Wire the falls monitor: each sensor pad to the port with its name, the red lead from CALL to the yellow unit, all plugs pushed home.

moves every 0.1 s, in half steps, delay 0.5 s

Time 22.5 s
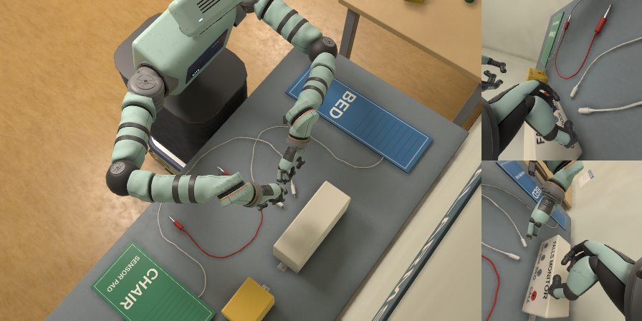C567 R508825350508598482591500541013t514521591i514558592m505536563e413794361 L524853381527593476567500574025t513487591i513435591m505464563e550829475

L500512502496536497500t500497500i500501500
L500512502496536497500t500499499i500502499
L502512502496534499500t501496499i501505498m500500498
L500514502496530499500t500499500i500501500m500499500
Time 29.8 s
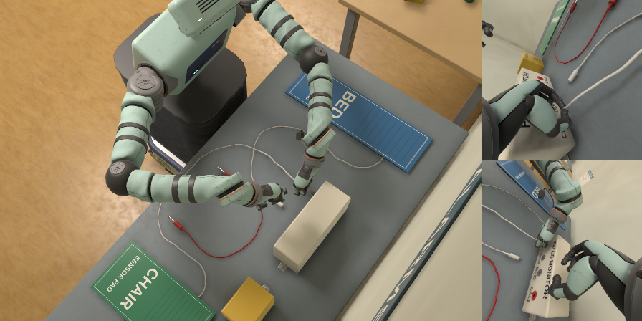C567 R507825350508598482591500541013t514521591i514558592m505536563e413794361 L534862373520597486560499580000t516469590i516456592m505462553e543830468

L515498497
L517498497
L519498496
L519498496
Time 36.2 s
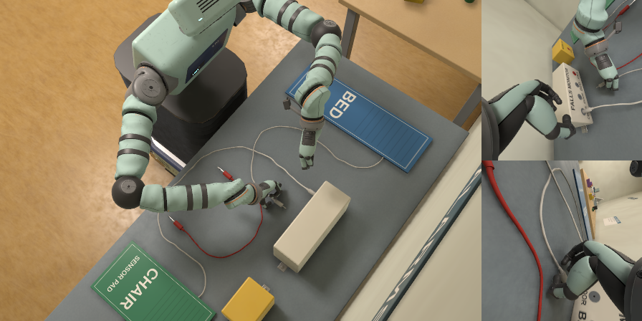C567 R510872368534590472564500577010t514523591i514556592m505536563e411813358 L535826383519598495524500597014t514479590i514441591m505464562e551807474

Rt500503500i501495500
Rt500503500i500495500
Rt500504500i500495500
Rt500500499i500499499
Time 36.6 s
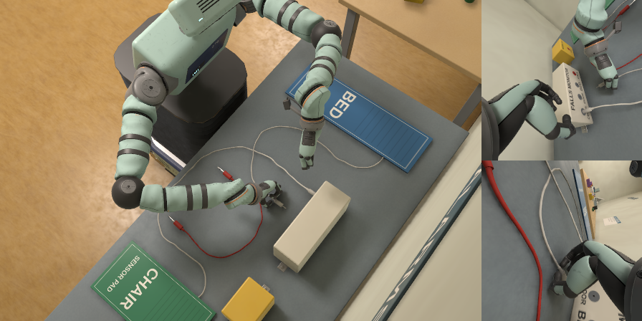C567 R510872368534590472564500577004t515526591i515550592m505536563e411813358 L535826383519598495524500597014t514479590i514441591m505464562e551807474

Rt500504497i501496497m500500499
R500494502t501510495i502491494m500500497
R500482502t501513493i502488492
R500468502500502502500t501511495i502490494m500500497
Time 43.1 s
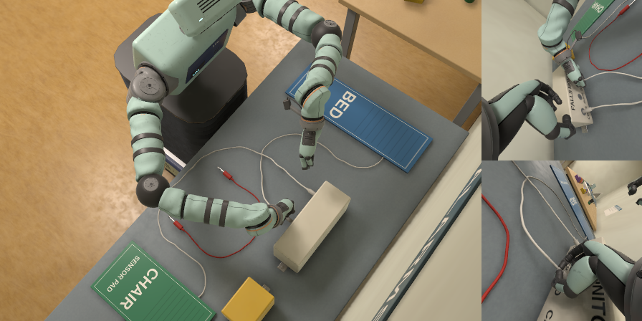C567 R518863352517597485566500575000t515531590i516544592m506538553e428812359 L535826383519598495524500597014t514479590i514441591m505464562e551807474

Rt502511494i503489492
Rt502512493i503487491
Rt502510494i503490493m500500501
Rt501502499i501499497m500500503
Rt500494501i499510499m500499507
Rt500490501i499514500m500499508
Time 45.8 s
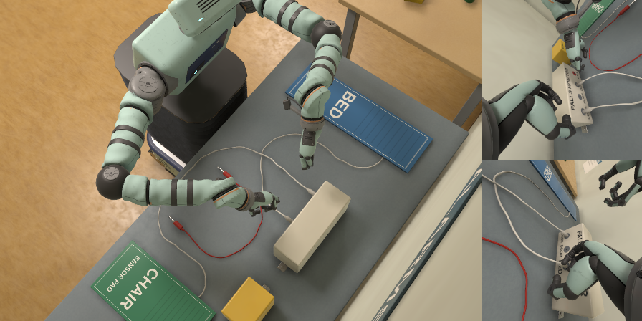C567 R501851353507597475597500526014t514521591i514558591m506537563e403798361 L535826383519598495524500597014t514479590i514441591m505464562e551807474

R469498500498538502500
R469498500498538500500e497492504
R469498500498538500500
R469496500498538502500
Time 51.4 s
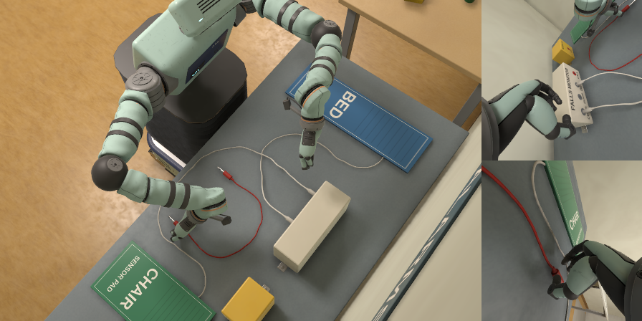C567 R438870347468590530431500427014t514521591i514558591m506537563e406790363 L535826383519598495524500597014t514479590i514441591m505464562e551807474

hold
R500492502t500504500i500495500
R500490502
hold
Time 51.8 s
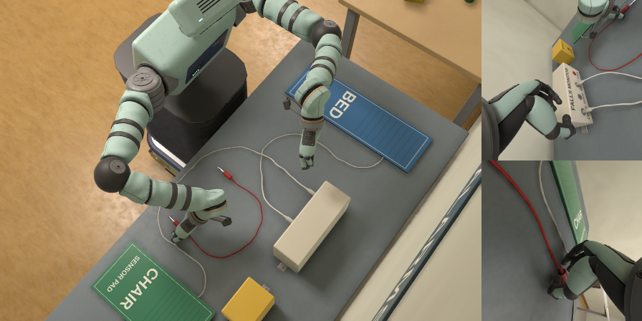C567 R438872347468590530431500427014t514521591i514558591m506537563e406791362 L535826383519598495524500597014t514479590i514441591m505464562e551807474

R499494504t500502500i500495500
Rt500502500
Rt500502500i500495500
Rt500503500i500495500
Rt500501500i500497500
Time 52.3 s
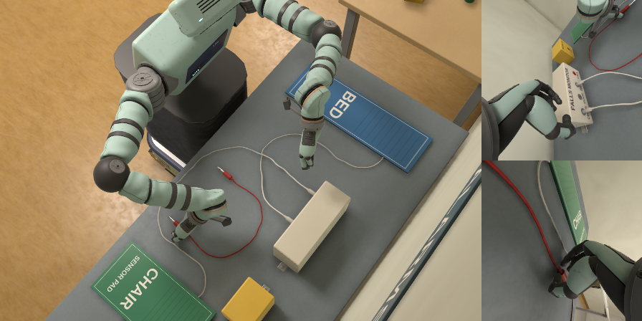C567 R438871347468590530431500427008t514524591i515554591m506537563e406791363 L535826383519598495524500597014t514479590i514441591m505464562e551807474

Rt501503498i501497498m500500499
Rt501507495i502493495m500500497
Rt501511494i502490493
R500494502m500500497
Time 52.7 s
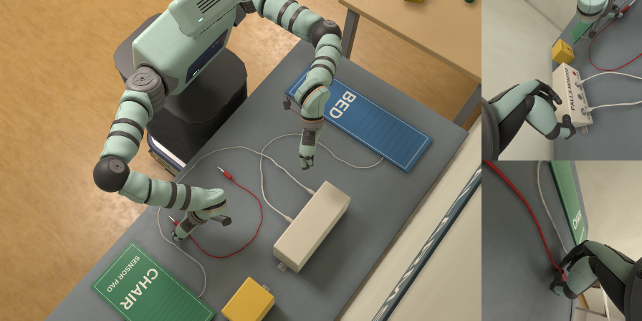C567 R438871347468590530431500427004t514526591i515549592m506537563e406791363 L535826383519598495524500597014t514479590i514441591m505464562e551807474

R500480502500498500500t501513494i502488494m500500497
R501464504500496500500
R507456506498488500500m500500497
R513456505498478500500
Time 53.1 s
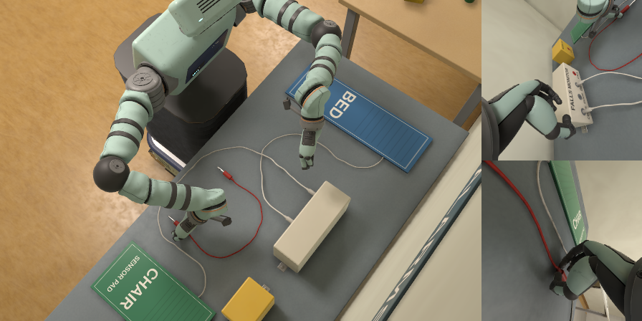C567 R438871347468590530431500427004t515526590i516549592m506537560e406791363 L535826383519598495524500597014t514479590i514441591m505464562e551807474

R519466506500470500500
R521480506500464500500i501488492m500500498
R523490507500462500500
R523494507500462500500
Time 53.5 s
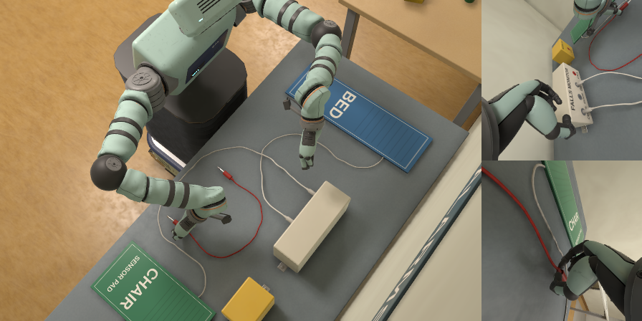C567 R439865347467590528435500424004t514526591i517548592m506537557e404788364 L535826383519598495524500597014t514479590i514441591m505464562e551807474

R521496508498462498500t503513493m500501498
R521496508498464498500
R521496506500464500500
R521496506500462500500
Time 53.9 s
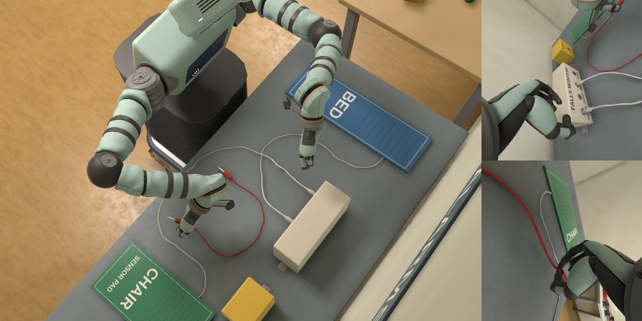C567 R443861348461590519456500410004t514526591i516548592m506537555e403787364 L535826383519598495524500597014t514479590i514441591m505464562e551807474

R521496508500462498500
R521496508500462498500
R521496506500462498500
R521496506500464498500
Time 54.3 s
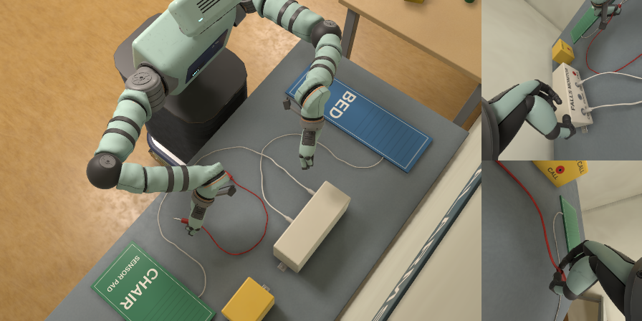C567 R448861348458591507483500401005t516526591i515548592m506538553e402789364 L535826383519598495524500597014t514479590i514441591m505464562e551807474

R521496508500464498500
R521496506498462498500
R519496506498462498500
R519496506500462498500
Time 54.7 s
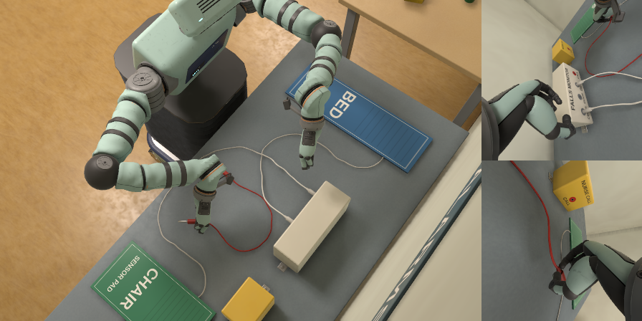C567 R453861349459591495513500401005t516526591i515548592m506538553e400790364 L535826383519598495524500597014t514479590i514441591m505464562e551807474

R519496506500462500500t499513493
R519496506500464500500
R521496508500464498500
R521496508500462498500
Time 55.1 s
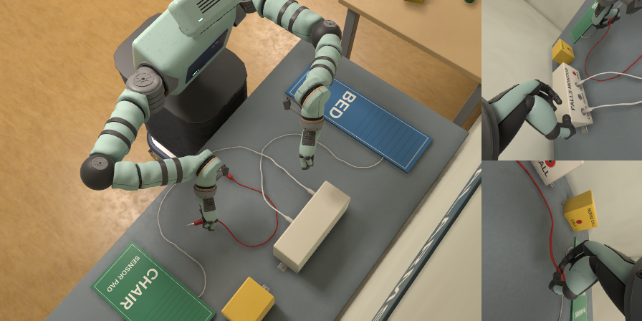C567 R458861349463591483540500408005t516526591i515548592m506538553e396792365 L535826383519598495524500597014t514479590i514441591m505464562e551807474

R519496506500462498500
R519496506502462498500
R519498506502462500500
R519496506500462500500
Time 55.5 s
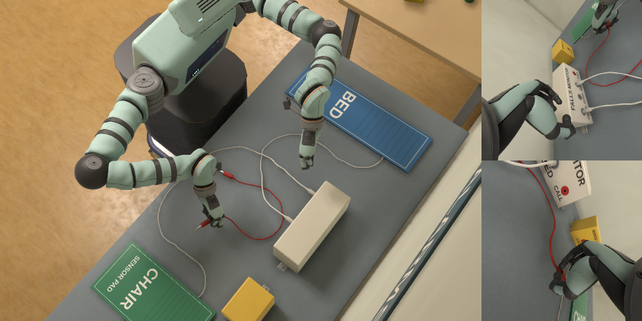C567 R463861350469591474564500423005t515526591i515548592m506538553e392792366 L535826383519598495524500597014t514479590i514441591m505464562e551807474

R520496504500464498500
R520496504500462498500
R519496506500462498500
R519496506500462500500
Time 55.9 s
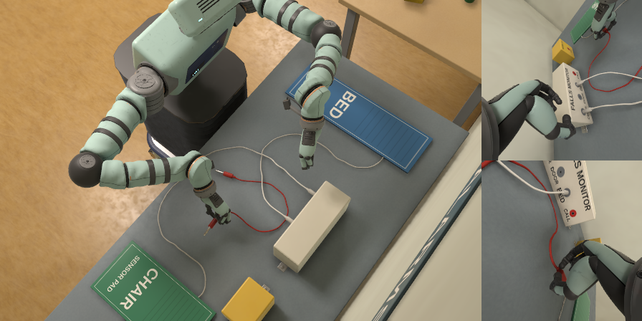C567 R467861350478592467584500445005t515526591i515548592m506538553e388793367 L535826383519598495524500597014t514479590i514441591m505464562e551807474

R520496504502462500500
R520496504502462500500
R519496506500462498500
R517496506500462498500
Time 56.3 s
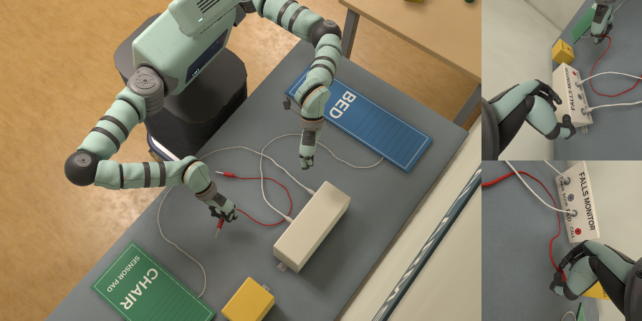C567 R472861351489592462596499471005t515526591i515548592m506538553e385793369 L535826383519598495524500597014t514479590i514441591m505464562e551807474

R518498504500464500500
R520498504500462502500
R520496504500462502500e524494491
R520496504500462500500
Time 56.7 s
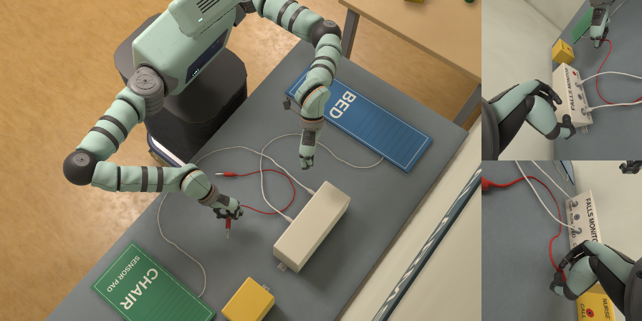C567 R477861351500592462600500500005t515526591i515548592m506538553e385793369 L535826383519598495524500597014t514479590i514441591m505464562e551807474

R519496506500462500500
R520498504502462500500
R522496502500462500500
R522496502500462500500
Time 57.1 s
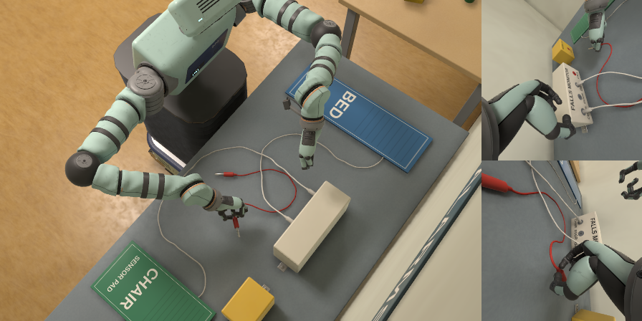C567 R482861351510593464596500527005t514526591i515548592m506538553e387793368 L535826383519598495524500597014t514479590i514441591m505464562e551807474

R524496501500464500500
R525498499500468500500
R526500495500474500500
R526500493500478500500
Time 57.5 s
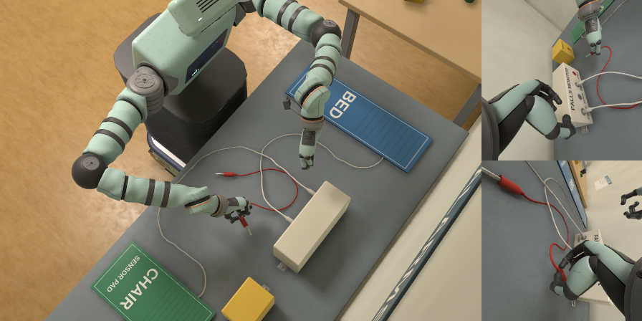C567 R486861352520593469585500553005t514526591i515548592m506538553e392794365 L535826383519598495524500597014t514479590i514441591m505464562e551807474

R522500492500486500500
R516500493
R507500495498498500500e520500494
R502498500
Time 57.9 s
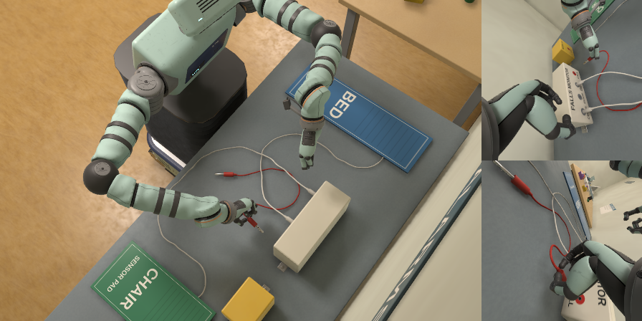C567 R492861351527593475569500572005t514526591i515548592m506538553e400797362 L535826383519598495524500597014t514479590i514441591m505464562e551807474

R502494502
hold
hold
hold
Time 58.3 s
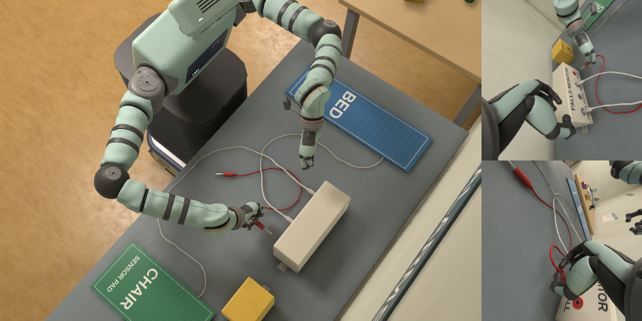C567 R496862348528593477564500577005t514526591i515548592m506538553e405798361 L535826383519598495524500597014t514479590i514441591m505464562e551807474

R500496502
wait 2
R509494498
R517490489
R521488488
R520488490e528516494
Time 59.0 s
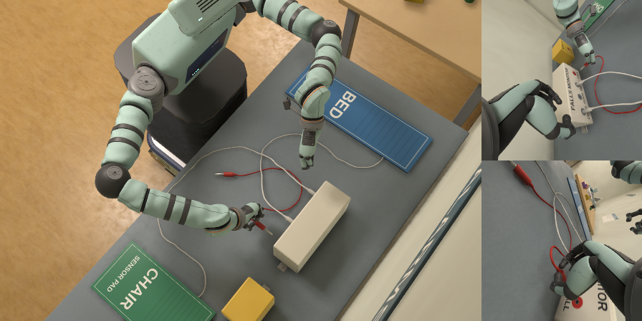C567 R496862348528593477564500577005t514526591i515548592m506538553e405798361 L535826383519598495524500597014t514479590i514441591m505464562e551807474

R514490491e520520494
R507496493e515518495
R505496497e513512497
R504496499e513512497
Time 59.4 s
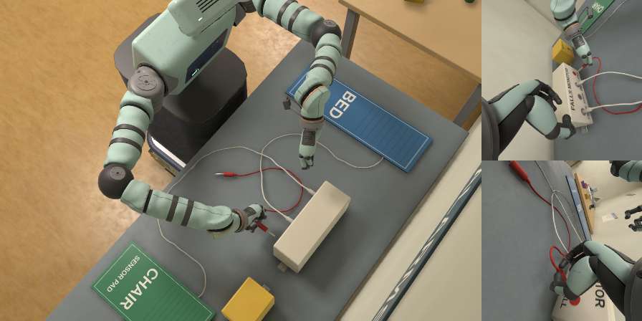C567 R499861346528593477564500577005t514526591i515548592m506538553e408798360 L535826383519598495524500597014t514479590i514441591m505464562e551807474

R506496499
R506496499
R506498499498500498500
R504500501495502495500
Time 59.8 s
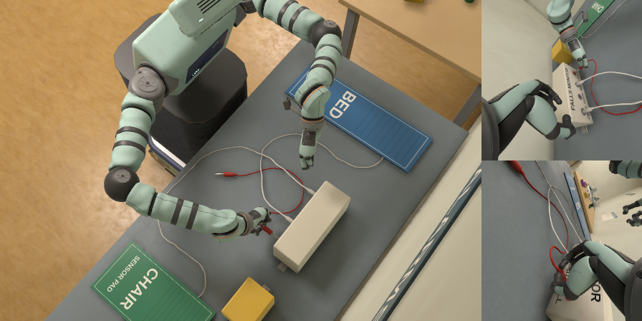C567 R502861344528593477564500577005t514526591i515548592m506538553e410801360 L535826383519598495524500597014t514479590i514441591m505464562e551807474

R504500501493502493500
R504500501493502493500
R504502501495502493500
R504502501495502495500
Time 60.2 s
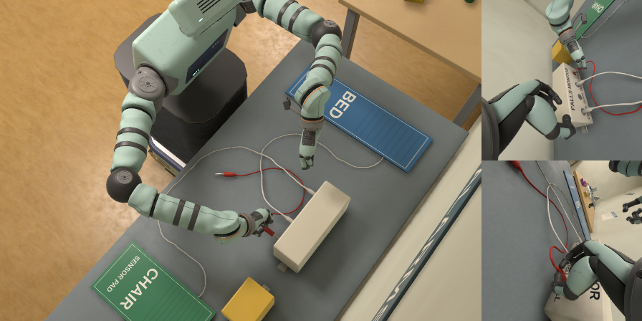C567 R503861343529593476564500577005t514526591i515548592m506538553e411802359 L535826383519598495524500597014t514479590i514441591m505464562e551807474

hold
R500496502498500498500t501512494
hold
hold
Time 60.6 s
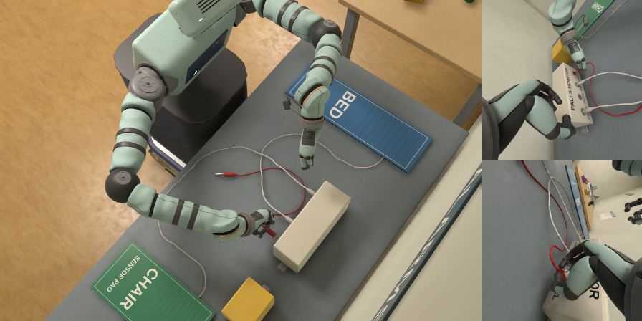C567 R504862342533590472565500576005t514526591i515548592m506538553e410803359 L535826383519598495524500597014t514479590i514441591m505464562e551807474

R504496501t502515492i503486490
R509496498t503522487i505481484
R511496494t503523486i505480483
R512496492t503524485i505479484
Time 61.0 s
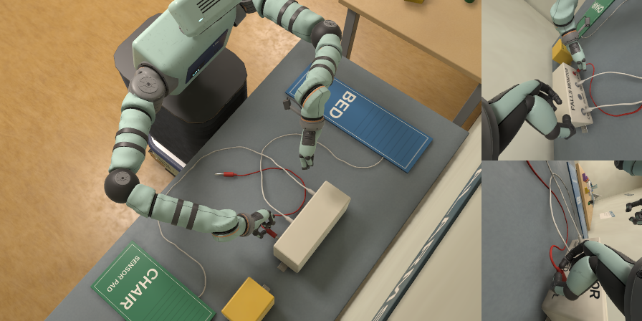C567 R505862342535589470566500575005t514526591i515548592m506538553e409803359 L535826383519598495524500597014t514479590i514441591m505464562e551807474

R509496494t502525483i505480485
R507496493t500526482i504482489
R508498491
R510498490t499525482i502486494
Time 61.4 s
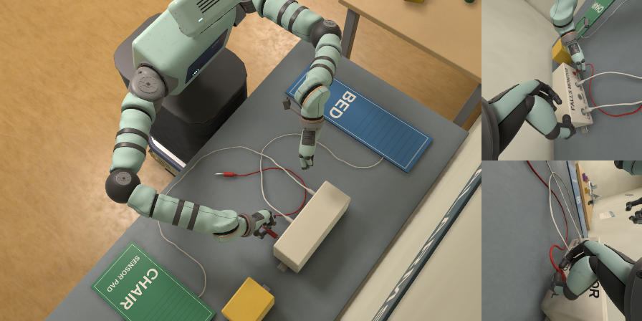C567 R506862341535589470566500576005t516525592i516547591m506538553e411804359 L535825383519598495524500597014t514479590i514441591m505464562e551807474

R513498488
R515498485e519516498
R516498483e519516498
R515498485
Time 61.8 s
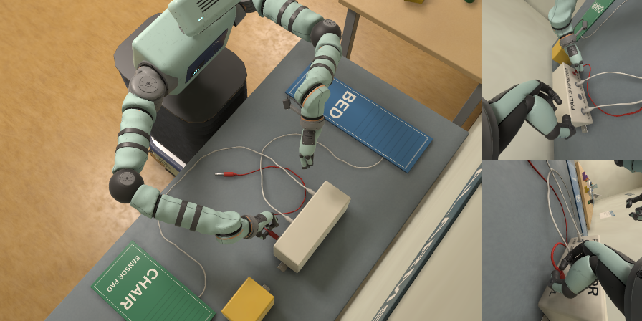C567 R507862340534589470566500576000t519527592i517542586m506538553e412804359 L535825383519598495524500597014t514479590i514441591m505464562e551807474

R511498488
hold
hold
R506498491
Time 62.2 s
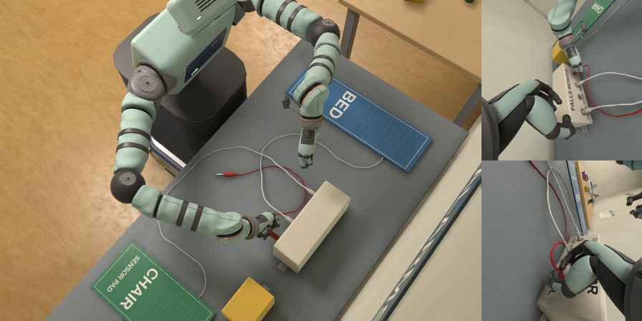C567 R508862339535589470566500575000t520527593i517541585m506538553e414806359 L535825383519598495524500597014t514479590i514441591m505464562e550807474

R508498489t499526481i503485494
R508498489
R511498488
R511500486
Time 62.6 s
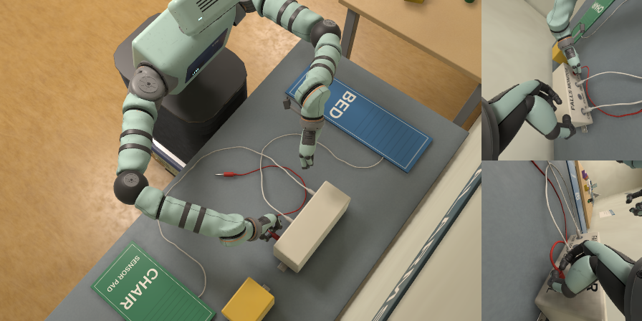C567 R510862339535589470566500575000t520527593i517541586m506538553e415806359 L535825383519598495524500597014t514479590i514441591m505464562e551807474

hold
hold
R506500491
R503498496
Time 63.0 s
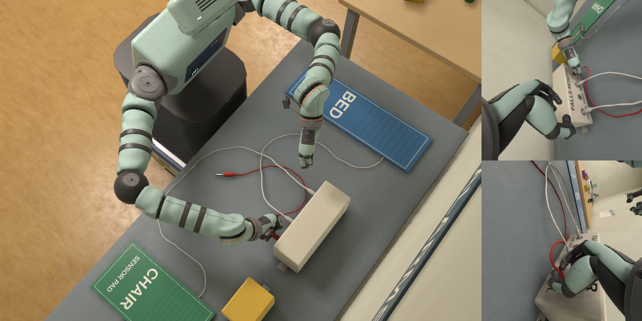C567 R510862339535589470566500575000t520527593i517541586m506538553e416806359 L535825383519598495524500597014t514479590i514441591m505464562e550807474

R500498502
R497498505
R497496505
R497498505t499527479i503485492
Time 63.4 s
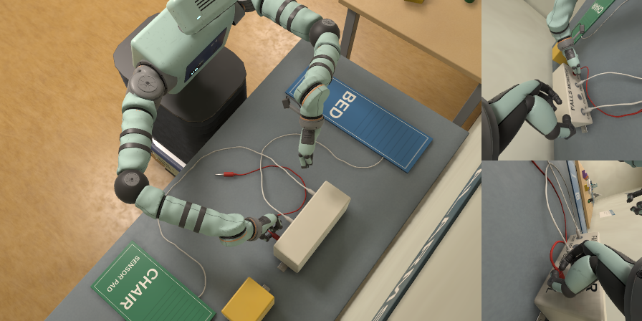C567 R510862339535589470566500575000t520527593i517541586m506538553e416807359 L535825383519598495524500597014t514479590i514441591m505464562e550808473

hold
Rt500527480i504483488
Rt501527481
Rt499520487i502491494m500500502
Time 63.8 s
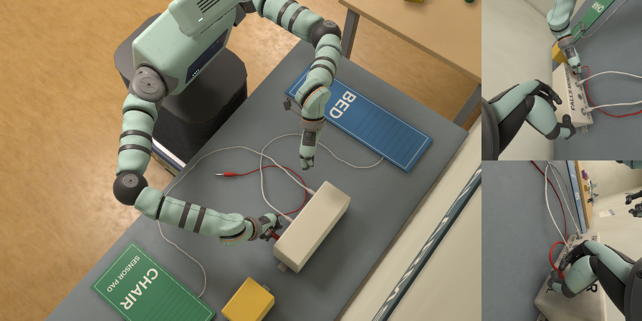C567 R510862339535589470566500575000t520526594i517540587m506538553e414806359 L535826383519598495524500597014t514479590i514441591m505464562e551807474

R499502504t496505495i499507501m500500504
Rt495492498i497519502m500498507
Rt496489499i497521503m499499507
Rt497487500
Rt496489500i499506500m500501503
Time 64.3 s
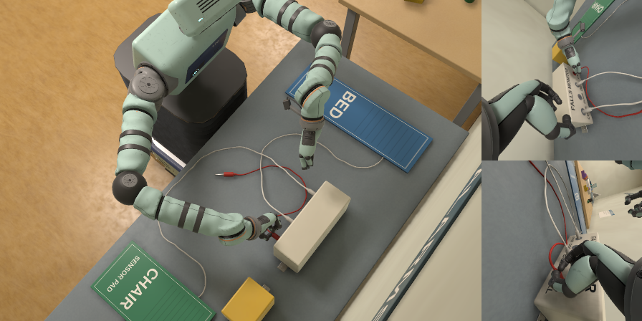C567 R509861339535589470566499575000t519528593i517541589m506538553e414806359 L535826383519598495524500597014t514479590i514441591m505464562e551807474

Rt499497499i500501500
R497494504t500501499i500499500m500500501
R495482505t501503500
R492466509
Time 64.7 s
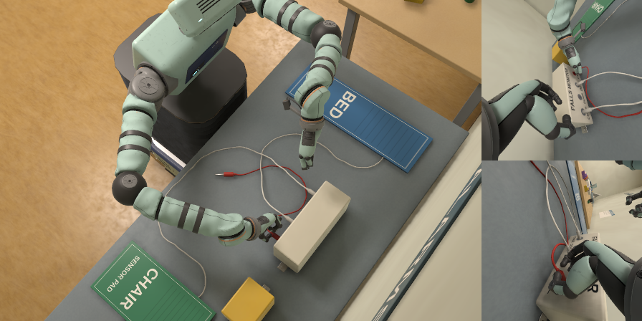C567 R509862339535589470566499575014t515521591i514559591m505536560e414806359 L535826383519598495524500597014t514479590i514441591m505464562e551807474

R485446513
R474428515
R456420517
R439420518
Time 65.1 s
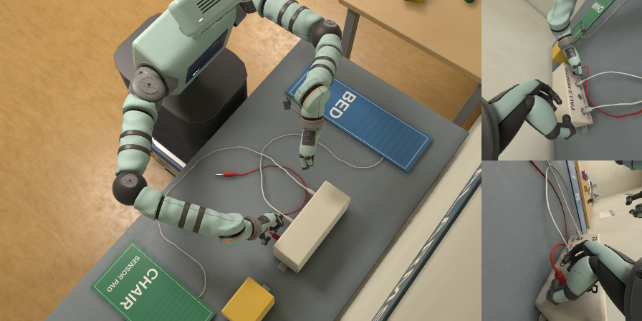C567 R509861339535589470566500576020t513516590i514561591m505537562e413805359 L535826383519598495524500597014t514479590i514441591m505464562e551807474

R435426517
R438438514
R449448512
R461460510
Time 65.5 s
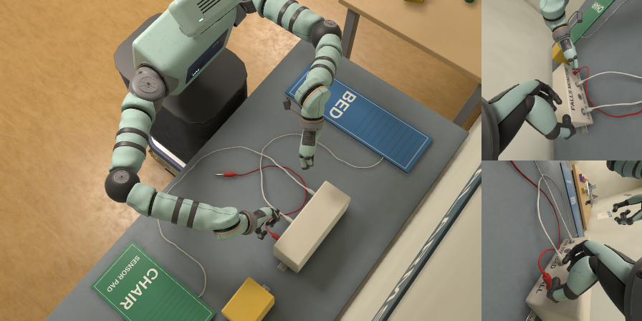C567 R505849342535589470566500575019t514517591i514561591m505537562e406799361 L535826383519598495524500597014t514479590i514441591m505464562e551807474

R474472507
R485480505
R491488504
hold
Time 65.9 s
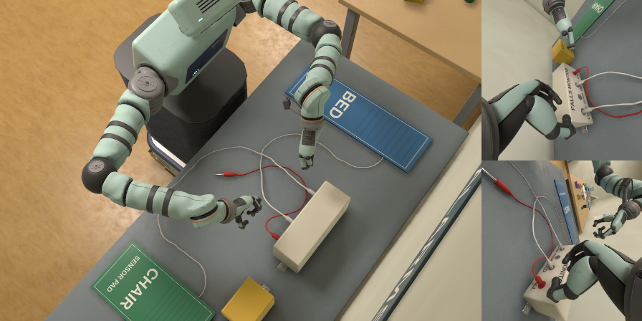C567 R491835345535589470566500575019t514517591i514561591m505537562e393794365 L535825383519598495524500597014t514479590i514441591m505464562e551807474

R497496504
hold
hold
hold
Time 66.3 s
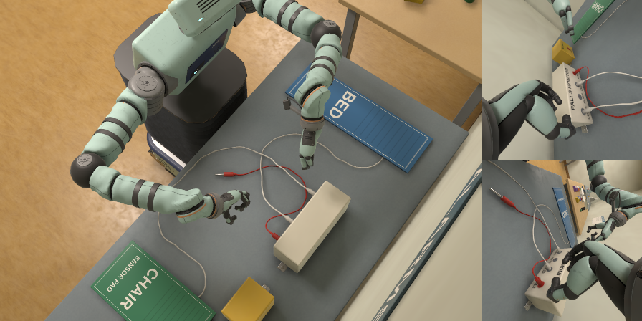C567 R486829346535589470566500575019t514517591i514561591m505537562e390793367 L535826383519598495524500597014t514479590i514441591m505464562e551807474

B500496500
B499485501
B498470501
B497457501
B496448502
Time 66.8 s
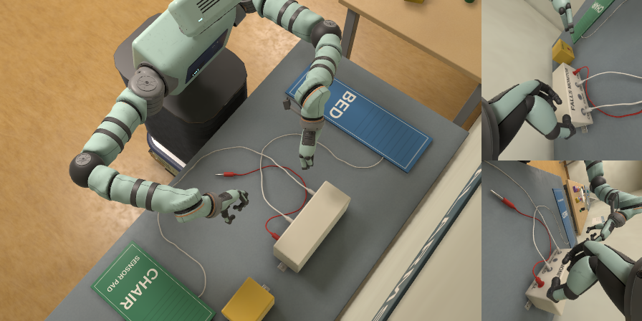C567 R485829346535589470566500575019t514517591i514561591m505537562e389792367 L535826383519598495524500597014t514479590i514441591m505464562e551807474

B496445502
B497447501
R505494507 B497455501
B498467501
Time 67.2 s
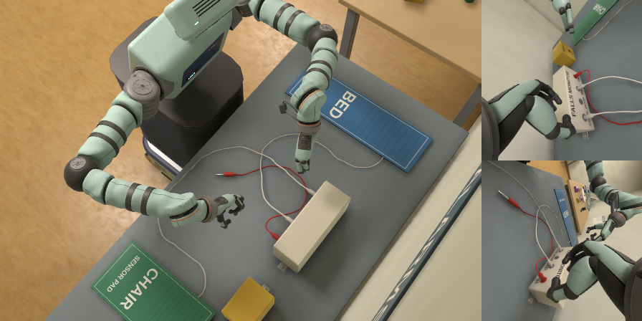C567 R479829338534589470565500576019t514517591i514561591m505537562e381792358 L528825376519598495524501597014t514479590i514441591m505464562e542807465

B499482501
hold
hold
hold
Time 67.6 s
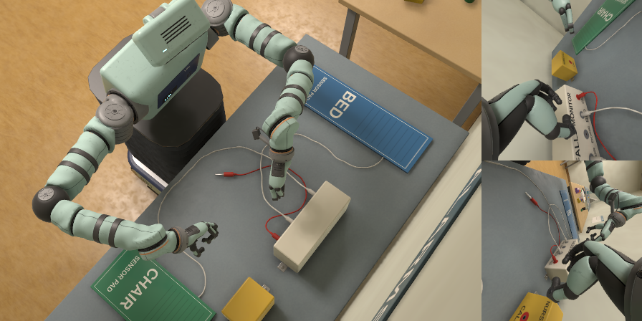C567 R462830321535589471565499576019t514517591i514561591m505537562e367792342 L511826358520598496523500597014t514479590i514441591m505464562e527807450

hold
hold
hold
hold
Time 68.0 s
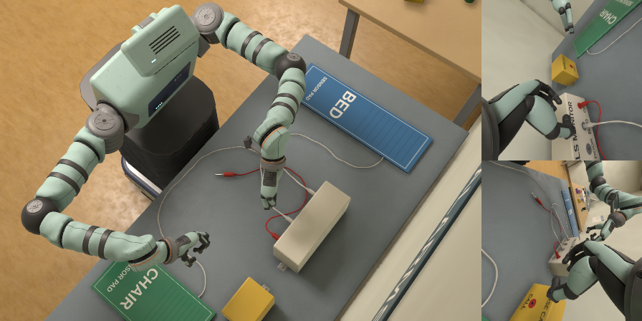C567 R460829319535589471565500576019t514517591i514561591m505537562e364792338 L509826356519598495523500597014t514479590i514441591m505464562e524808447

hold
hold
hold
R500498508500506500500t500502500i500499500
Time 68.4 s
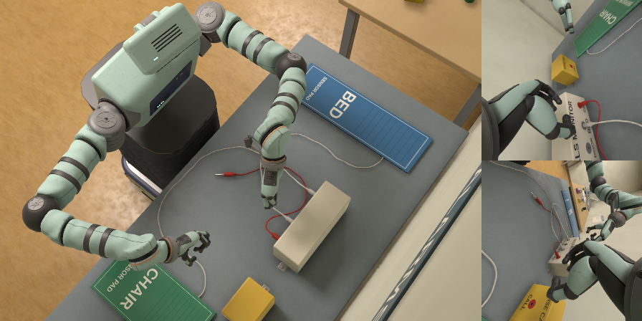C567 R460829318535589471565499576019t514517591i514561591m505537562e364792338 L509826355519598496523500597014t514479590i514441591m505464562e524807447

R503500515500512500500t500505498i501494498m500500499
R505502524500518500500t500501500i500498500m501500500
R506504530500524500500t500503499i500496499m500500499
R507506536500532500500t501510497i502490496m500500498
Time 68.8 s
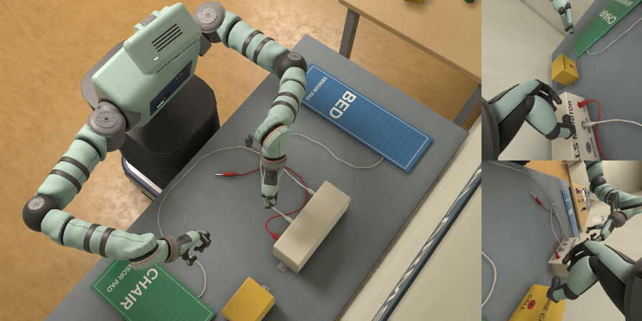C567 R460829318535589471565500576019t514517591i514561591m505537562e364792338 L509826356519598495523500597014t514479590i514441591m505464562e524807447

R508508540500536500500t501500500i500499500m499500500
R510508541500536500500t500498501i499504502m500500501
R512508541500536500500i499506503
R512508541500536500500
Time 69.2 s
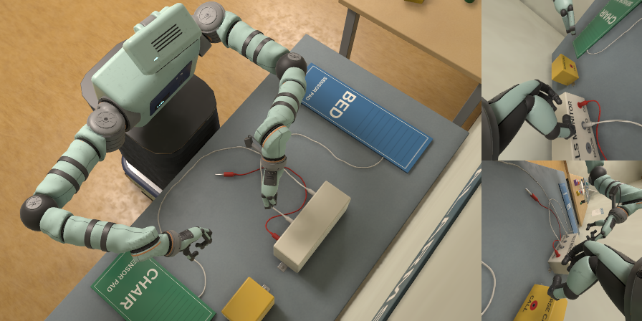C567 R461830322530589466574500567014t514520590i514558591m506537562e362792339 L509826356519598495523500597014t514479590i514441591m505464562e524807447

R510508541500536500500
R510508541500536500500
R510508541502538500500
R510508541502538498500
